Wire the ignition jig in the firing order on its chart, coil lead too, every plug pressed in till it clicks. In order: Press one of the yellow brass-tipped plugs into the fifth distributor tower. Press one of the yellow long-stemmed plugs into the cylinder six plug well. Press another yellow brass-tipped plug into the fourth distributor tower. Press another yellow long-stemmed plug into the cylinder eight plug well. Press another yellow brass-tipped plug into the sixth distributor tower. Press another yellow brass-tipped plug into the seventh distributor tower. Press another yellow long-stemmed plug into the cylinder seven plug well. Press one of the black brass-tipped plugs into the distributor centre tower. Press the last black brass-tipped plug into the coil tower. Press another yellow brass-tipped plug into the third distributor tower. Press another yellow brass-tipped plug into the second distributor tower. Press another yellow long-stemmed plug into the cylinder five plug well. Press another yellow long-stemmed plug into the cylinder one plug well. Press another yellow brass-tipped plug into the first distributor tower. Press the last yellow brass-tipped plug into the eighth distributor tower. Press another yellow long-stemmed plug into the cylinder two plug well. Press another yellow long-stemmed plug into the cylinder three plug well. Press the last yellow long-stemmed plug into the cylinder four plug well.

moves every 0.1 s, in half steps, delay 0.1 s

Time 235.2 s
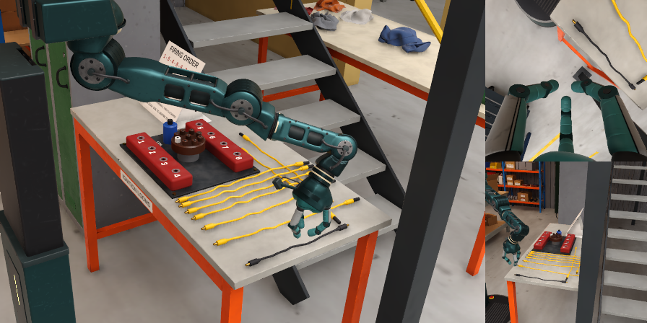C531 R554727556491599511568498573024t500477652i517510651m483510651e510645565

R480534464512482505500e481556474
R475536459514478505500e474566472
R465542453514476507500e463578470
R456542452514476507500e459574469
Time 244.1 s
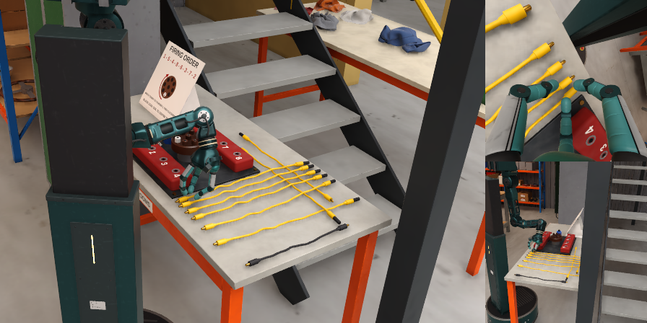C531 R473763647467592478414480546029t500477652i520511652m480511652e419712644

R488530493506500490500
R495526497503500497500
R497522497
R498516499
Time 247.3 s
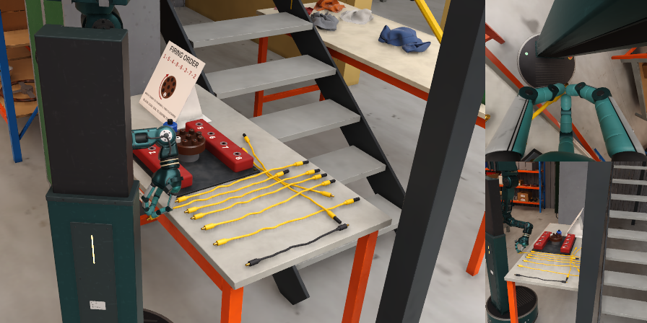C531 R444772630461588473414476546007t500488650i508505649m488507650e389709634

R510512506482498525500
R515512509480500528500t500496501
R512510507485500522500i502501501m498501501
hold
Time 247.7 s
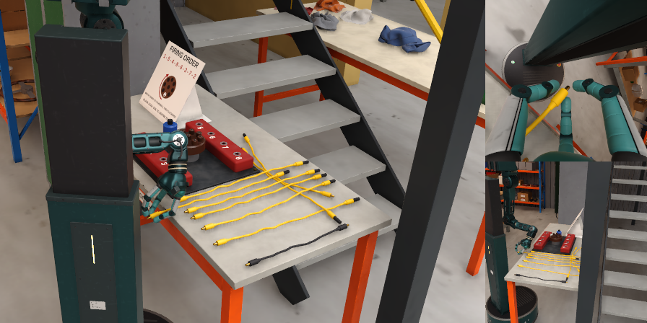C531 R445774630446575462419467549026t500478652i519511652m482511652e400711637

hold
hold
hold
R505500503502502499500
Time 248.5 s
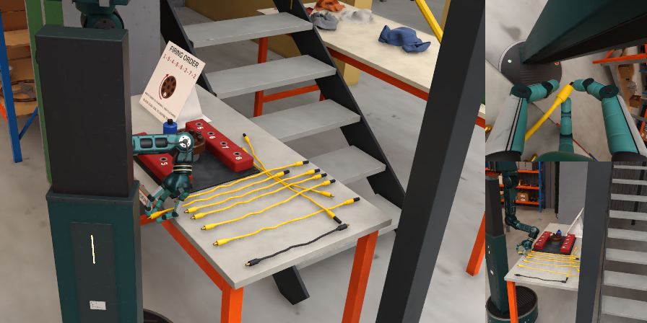C531 R447775632444575466421465550028t500478653i519511653m481511652e404712638

R505502505506502498500
hold
hold
hold
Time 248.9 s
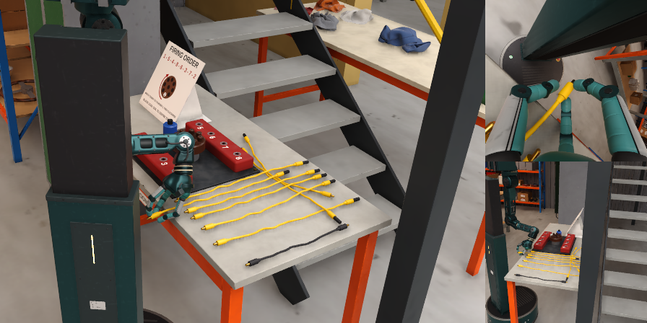C531 R448775632445577469421464550027t500478652i519511653m481511652e405712639

Rt500503500i497498500m502499500
Rt500505500i495497500m504498500
Rt500505500
Rt500505500i495497500m504498500
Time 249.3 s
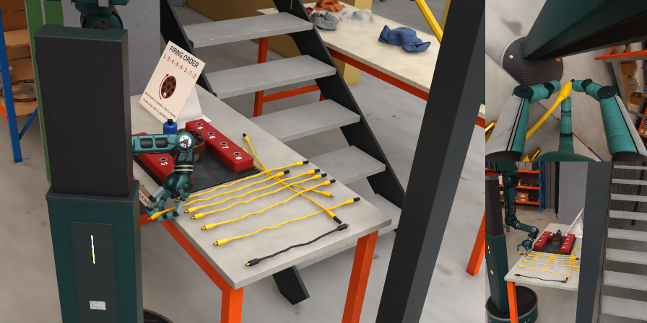C531 R448775633445578469421464550021t500482653i516509653m484509652e404712639

Rt500504500i496498500m504498500
Rt500506497i492495495m507496496
Rt500512493i484491490m515491491
Rt500511494i486492491m514492492
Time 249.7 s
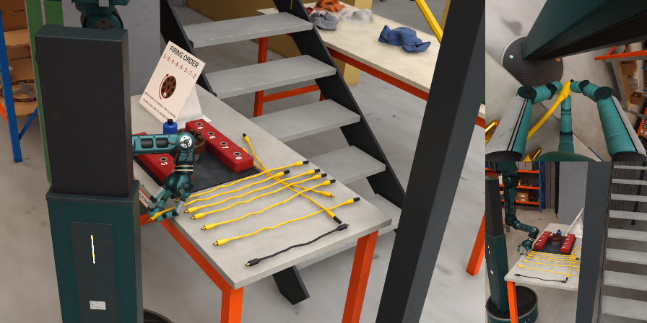C531 R448775633445577469421464550014t500484652i513507652m487508652e405712639

Ri489494494
Rm513492492
Ri489493494
hold
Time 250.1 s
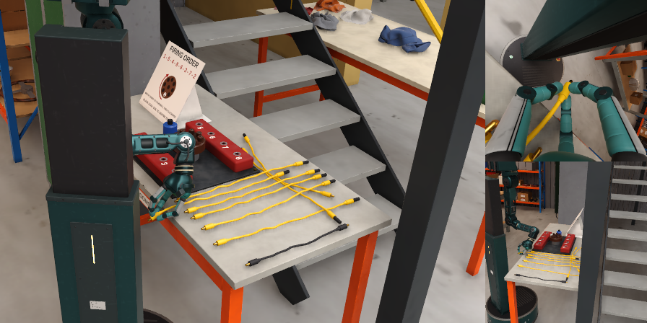C531 R448775633445577469421464550012t500485652i512507651m487507651e405712639

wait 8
Rm512491493
Rm512491493
Rm512491492
Rm512491492
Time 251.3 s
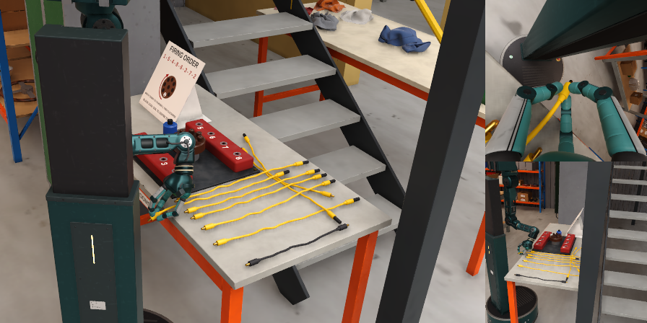C531 R448775633445577469421464550012t500485652i512507651m487507651e405712639

Rm512491492
Rm512491493
Rm512491493
Rm512491492
Rm512490492
Ri490494494m512490492
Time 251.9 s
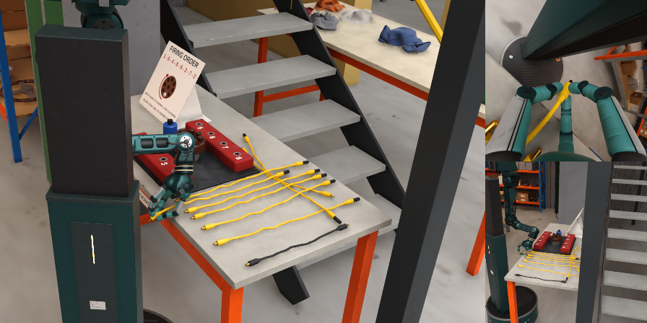C531 R448775633445577469421464550012t500485652i512507651m487507651e405712639

Rt500511494m512490492
Rm512490492
Rm512490492
Rm512490492
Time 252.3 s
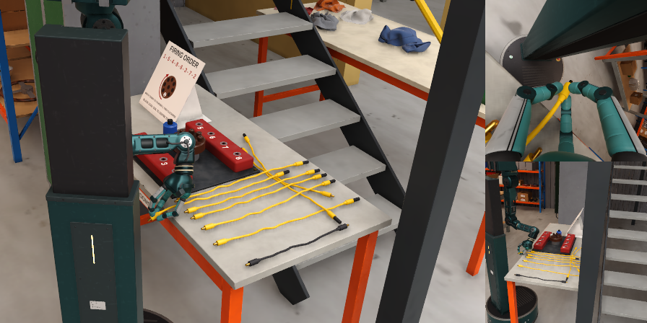C531 R448775633445577469421464550012t500485652i512507651m487507651e405712639

Rm512490492
Rm512490492
Rm512490492
Rm512490492
Rm512489492
Rm512489492
Rm512489492
Rt499511495m512489492
Rt499511495m512489492
Rt499511495m512489492
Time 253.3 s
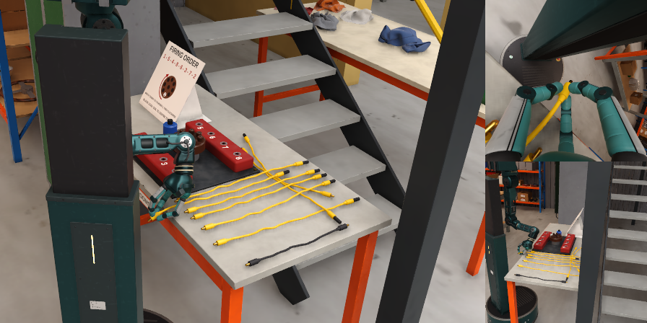C531 R448775633445577469421464550012t500485652i512507651m487507651e405712639

R499490502501500496500t499516491i483490489m518485486
R498474507504498491500t499518490i482489488m520484485
R494452518508496483500t499518490i482489488m520484485
R493434535512492476500t499517490i482489488m519484485
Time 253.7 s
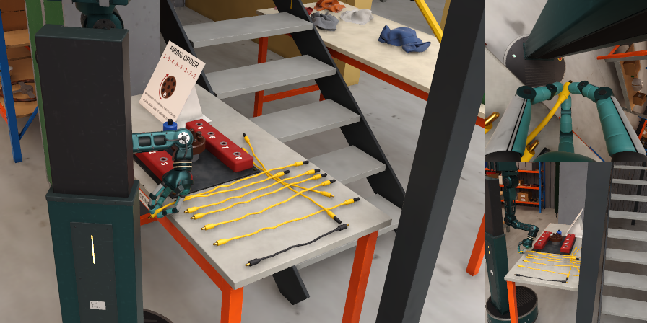C531 R448772634448580470419467549011t500486651i511507651m488507651e403712638

R495424551518490475500t499519490i480488487m521483484
R500420562523490475500t499521488i477486484m524482481
R508420568523490477500t499524486i475485481m526480478
R512422571524490479500t499525484i474484479m528480476
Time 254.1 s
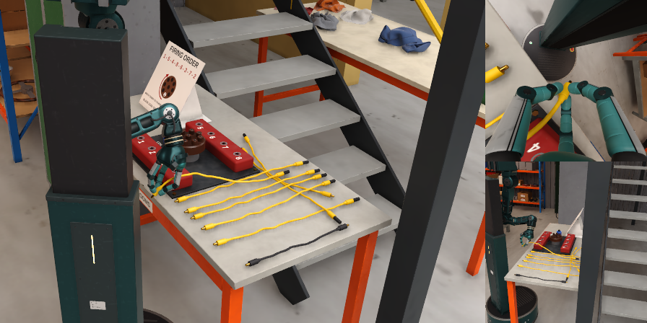C531 R448756645466592478411477539011t500486651i511506651m488507651e396710632

R519426574524490481500t499525484m528480476
R522430575524490481500t499524484m528480476
R525436578524492481500t499524484m528480476
R526444582525492483500t499524485m528480476
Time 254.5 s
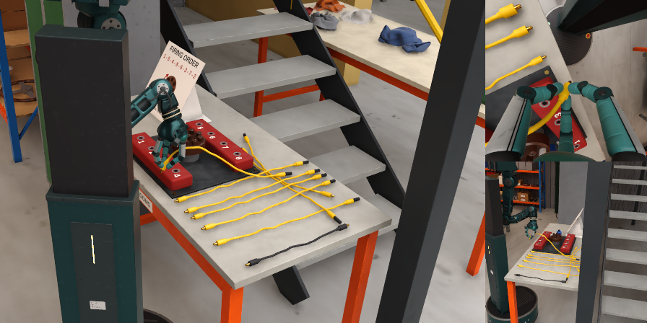C531 R452742660481598492406485529010t500486651i511506651m488507651e400711631

R527454588525490485500t499524485m528479476
R530464591523490486500t499522487i477486483m525481479
R531474595521490486500t499519489i480488486m522482482
R532482597521490486500t499517491i483490489m519484485
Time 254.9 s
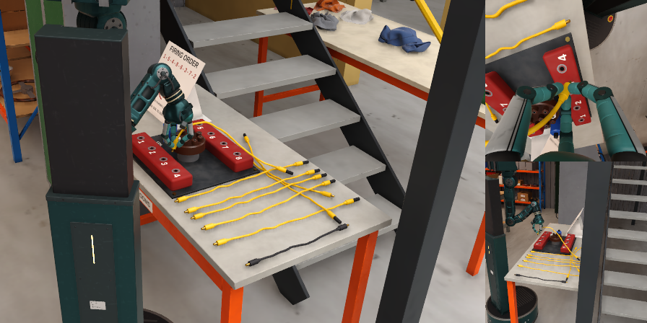C531 R458733679493599507403491521010t500486651i511506651m488507651e408712637

R530490600521490486500t499517491m519483485
R530496598521490486500t499520488i480488486m522482482
R528502598521490484500t499523486i477486483m525480479
R528508598520490482500t499525484i474485480m528479476
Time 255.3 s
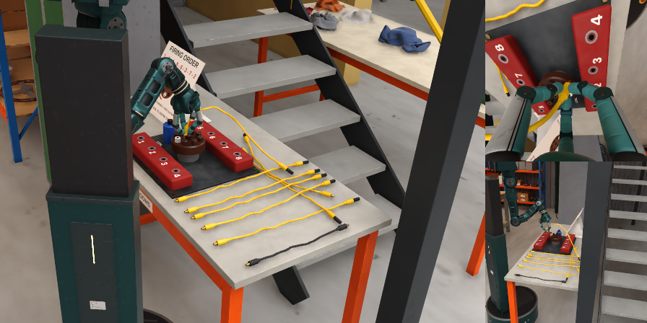C531 R465731700501598521401498513011t500486651i511506651m488507651e415712645

R526512599522490482500t499525484m528479476
R526516599524488479500t499525484m528479476
R522520585521486478500t499525485m528479476
R515522564517486479500t499525485i475485481m528479476
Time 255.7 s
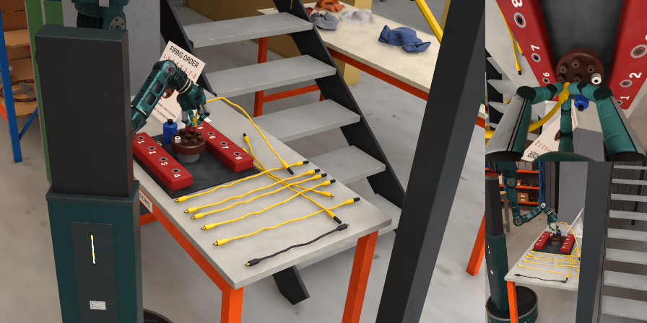C531 R470734721511593535401510505010t500486651i511506651m488507651e417711650

R508520539514488482500t499525484m528479476
R503516520509490485500t499525484m528479476
R502510506503494489500t499525484m528479476
R502506499t499519489i482489488m521482483
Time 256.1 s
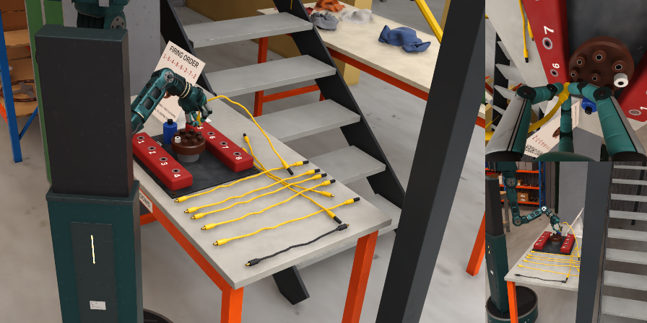C531 R472737729518588543402521498010t500486651i511506651m488507651e416712649

R502504499501498498500t499518490i484490490m519483485
Rt499518490i484490490m519483485
Rt499518490m519483485
Rt499518490m519482485
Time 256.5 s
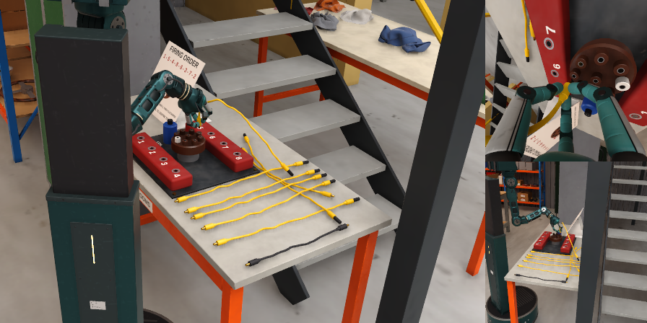C531 R473738729519588544403523497011t500486651i511506651m488507651e415712647

Rt500517491i479488485m521488486
hold
hold
hold
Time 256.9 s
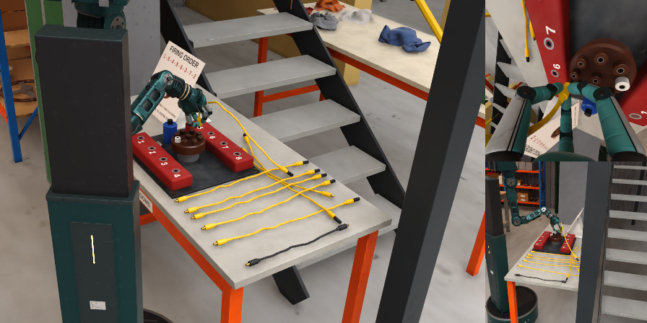C531 R472738729519588544403523497011t500486651i511506651m488507651e415712647

hold
hold
hold
hold
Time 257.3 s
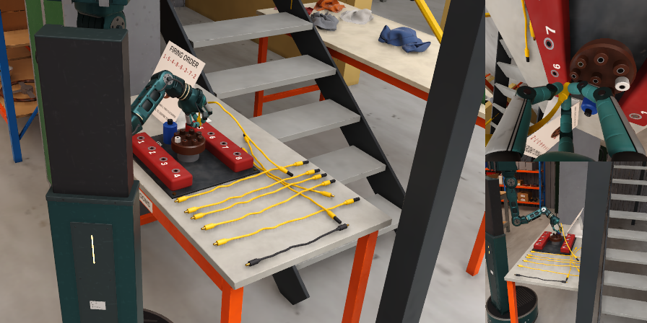C531 R473738729519588544403523497011t500486651i511506651m488507651e415712647

hold
R501508502492502502500
R499516504487502505500
R499518504489502505500
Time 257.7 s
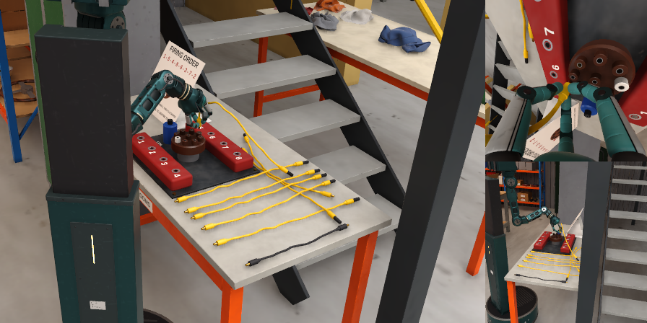C531 R472739729519589541402522497011t500486651i511506651m488507651e415712648

R501516502492500502500
R500514500
R499512498
R499510498
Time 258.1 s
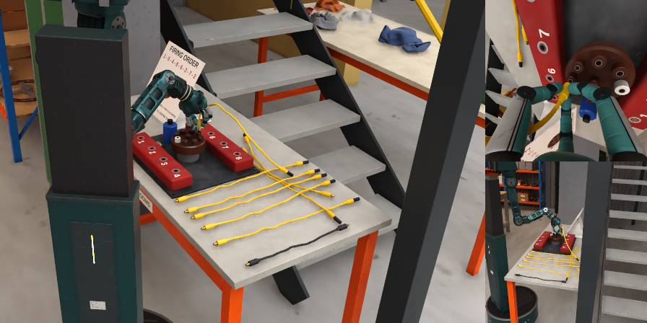C531 R472742729517591537402520497011t500486651i511506651m488507651e417711651

R500510500
Rt500520489i477487483m524486483
Rt500523487i474485480m527484480
Rt500525485i472484477m529483477
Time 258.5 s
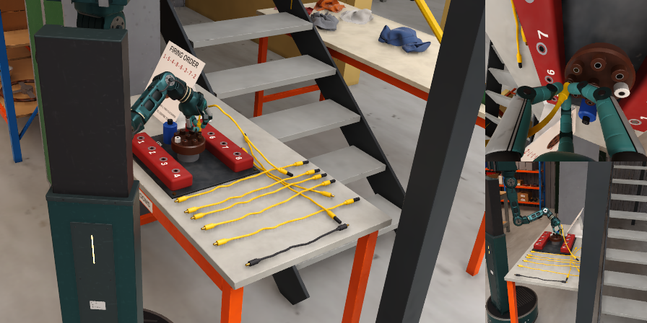C531 R472743729518591537402520497010t500486651i510506651m488507651e416711650

hold
hold
hold
hold
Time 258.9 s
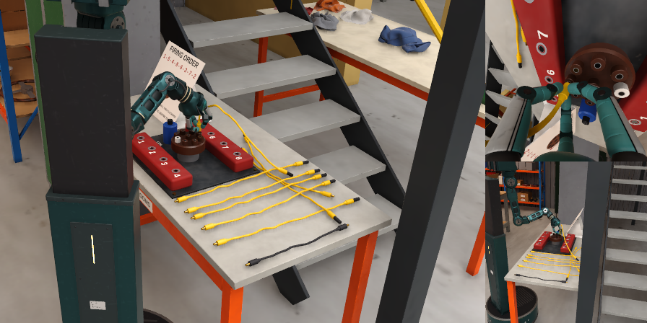C531 R472743729518591537402520497010t500486651i510506651m488507650e416711650

R498508501
R498512501
R501516502
R501518502
R499522502
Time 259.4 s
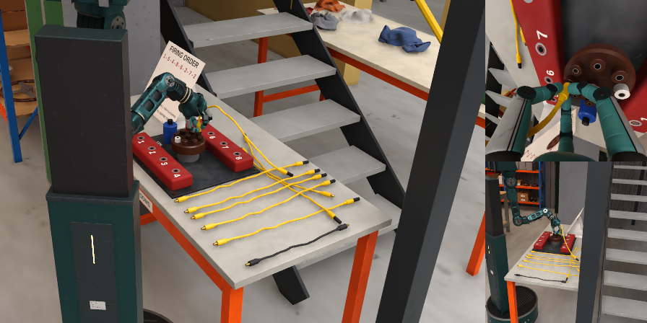C531 R472744729518591537402521497010t500486651i510506651m488507650e416711650

R499526502
R501528502
R501530502
R501532502
